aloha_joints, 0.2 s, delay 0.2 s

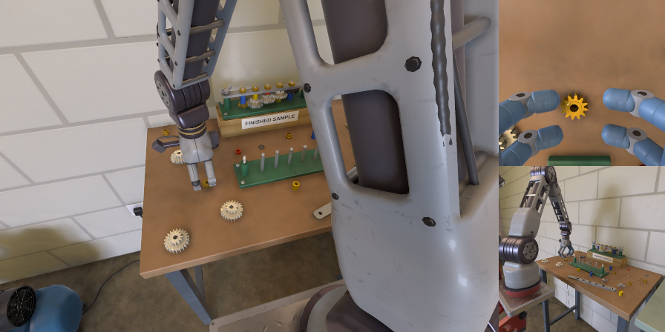R joints -24 25 121 0 33 23, 712 184 31, 0 0 -100, 100 2 0, 36, tips 18 -26 131, 18 26 131, -18 26 131, -18 -26 131. Torso joints 377. Base. Head -15 48. Camera 300 169 497, 65 -18 -74, -26 -97 0
[-0.413, 0.438, 2.120, 0.002, 0.583, 0.393, 0.28, 0.018, -0.026, 0.131, 0.018, 0.026, 0.131, -0.018, 0.026, 0.131, -0.018, -0.026, 0.131, 0.377, 0.000, 0.000, 0.000, -0.265, 0.829]

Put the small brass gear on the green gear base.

[-0.407, 0.474, 2.162, 0.002, 0.506, 0.395, 0.28, 0.018, -0.026, 0.131, 0.018, 0.026, 0.131, -0.018, 0.026, 0.131, -0.018, -0.025, 0.131, 0.377, 0.000, 0.000, 0.000, -0.265, 0.829]
